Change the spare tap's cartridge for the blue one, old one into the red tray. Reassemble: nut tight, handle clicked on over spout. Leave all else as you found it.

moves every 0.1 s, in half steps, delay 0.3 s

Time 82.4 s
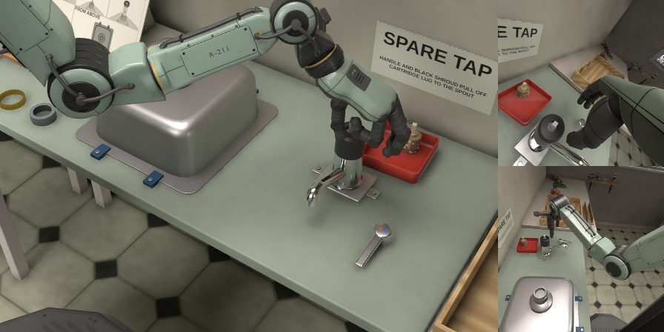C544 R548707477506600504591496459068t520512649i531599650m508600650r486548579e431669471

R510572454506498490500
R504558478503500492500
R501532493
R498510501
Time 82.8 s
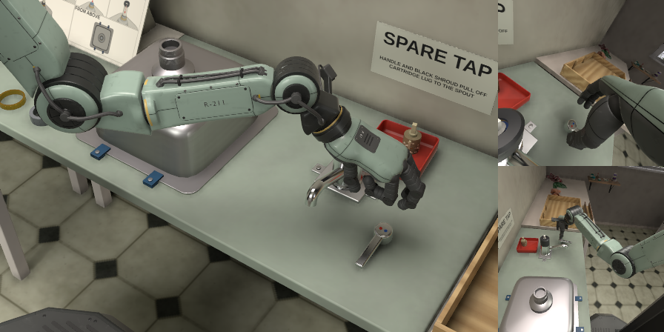C544 R553723458515598510591491460068t520512649i531599650m508600650r486548580e429670463

hold
hold
hold
R509510504t500503500i500497500m500497500
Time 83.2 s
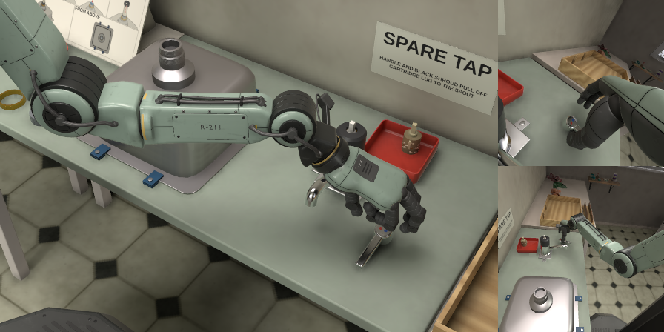C544 R553729456517598511591488460068t520512649i531599650m508600650r486548580e429670462

R516522505t500505500i500495500m500495500
R513538504i500495500
R505548502t500504500i500495500m500495500
R498544501t500504500i500495500m500495500
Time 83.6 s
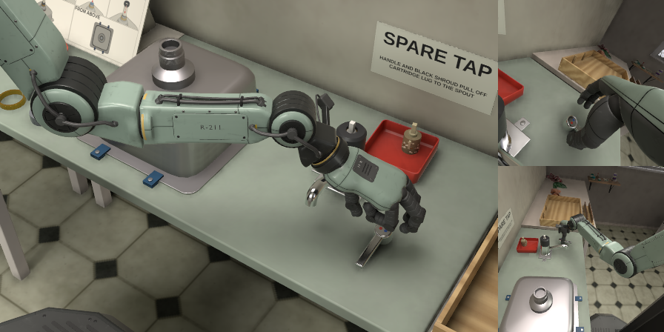C544 R554730457517598511591488460067t520513649i531599650m508599650r486548580e429670462

R498530501t500504500i500495500m500495500
R500516500t500504500i500495500m500495500
Rt500504500i500495500m500495500
Rt500505500i500495500m500495500
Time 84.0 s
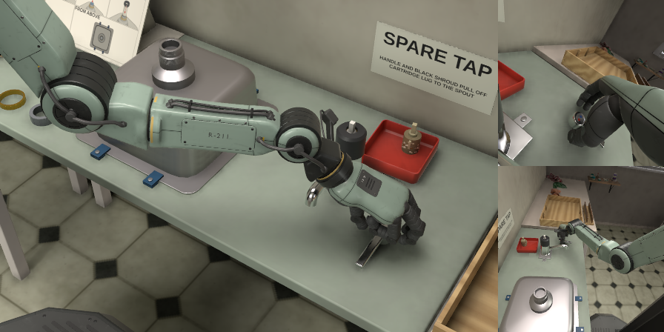C544 R556740457517598511591489460054t520519649i531591650m508592650r486548580e433668462

Rt500505500i500495500m500495500
Rt500505500i500494500m500495500
Rt500506500i500495500m500495500
Rt500506500i500494500m500495500
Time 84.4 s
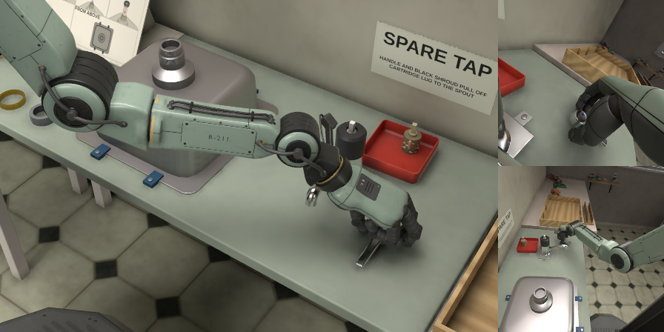C544 R556741457517598511591488460046t520521649i531586650m508586650r486548580e434668462

Rt500506500i500494500m500495500
Rt499506500i500494500m500495500
Rt499506500i500494500m500495500
Rt499502499i500499499m500495500
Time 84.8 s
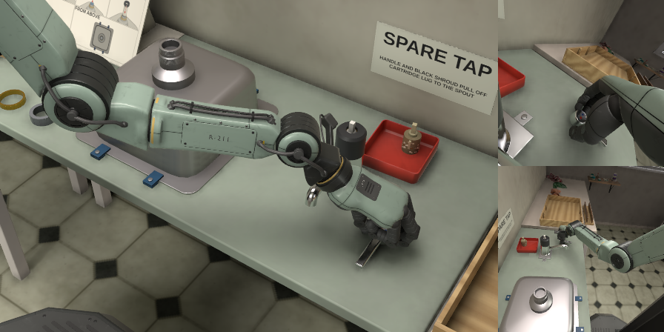C544 R556741457517598511591489460035t520526649i531579650m508580650r486548580e434668462

Rt500504499i500498499m500499500
Rt501518495i499492497m499494497r500500498
Rt503532490i498485495m499488494r500500496
Rt504541485i497479493m499483492
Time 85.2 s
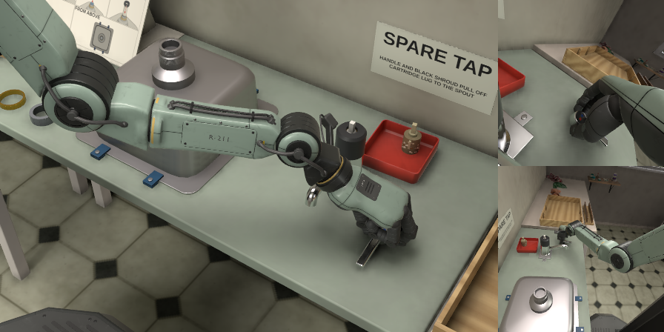C544 R556741457517598511591488460027t520529649i531574651m508575650r486548580e434668462

Rt504539486m499483492r500500496
Rt503535488i496480493m499485493r500500497
R500500500t504535487m499484492r500500497
R500498500t503529490i495484494m500487494r500501497
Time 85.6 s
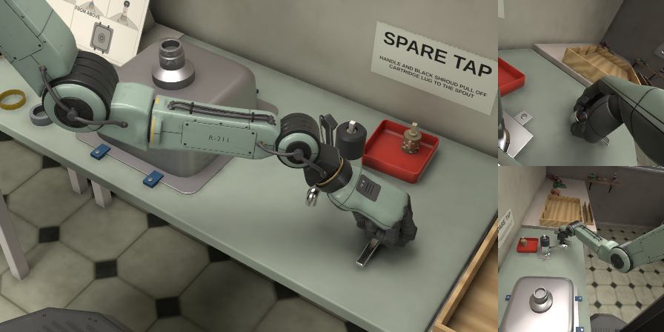C544 R556741457517598511591488460022t520533648i532574650m508574649r486548576e433668462

R500492500t502526492i496485495m500488495r500501497
R500470504r500501497
R498444510499500503500r500501497
R491422527496498506500
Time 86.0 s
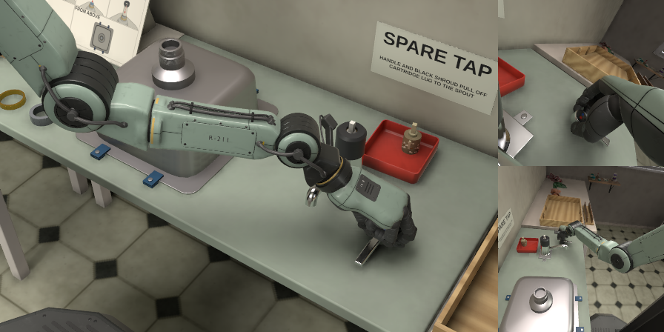C544 R556741457517598511591488460022t520533648i532574650m507574649r486549572e433668462

R485412546494498510500t503528491i497483494r500501498
R479414560492500511500t503532489i496481493m500486494r500502498
R477418568494500510500t503536487i496480492m500484493
R475424574495498512500t504537486i496479491m500483492
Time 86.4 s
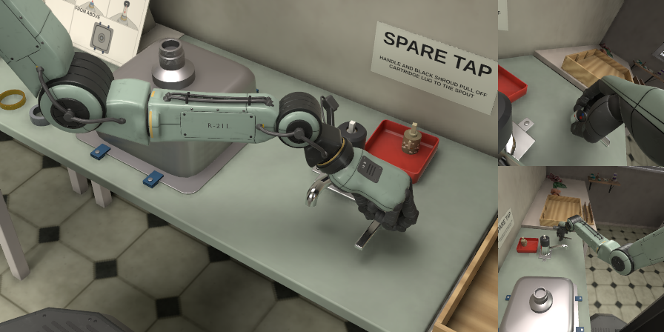C544 R555730460515598510591490460022t520533648i532574650m507574649r486550569e431669464

R473428579495498512500
R472436586495498512500
R471450584494498510500
R477478568496498509500
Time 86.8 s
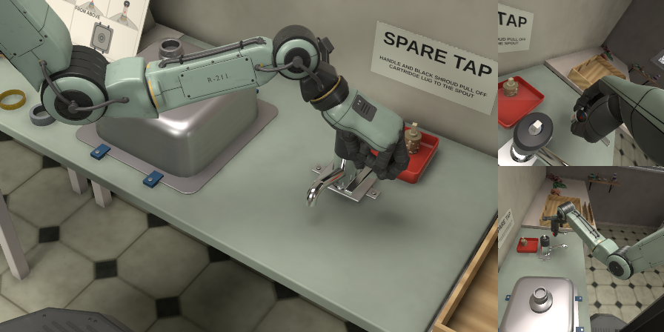C544 R549710476507600504592495461021t520533648i532573650m508574649r486552567e431669471

R484504544496498506500
R492510520
R498504505501500502500
hold
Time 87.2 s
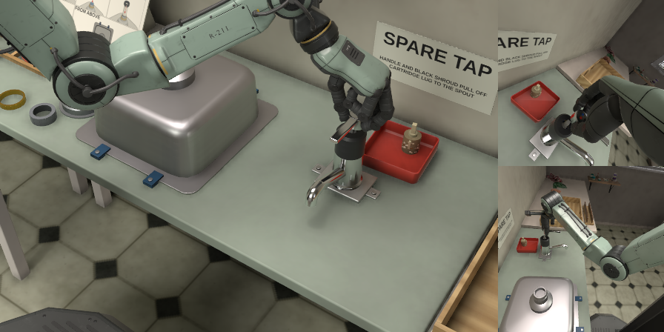C544 R543702492501600500593499462021t520533648i533573650m508574649r486552567e433668477

hold
hold
R501506502500494500500
R503510501500488500500
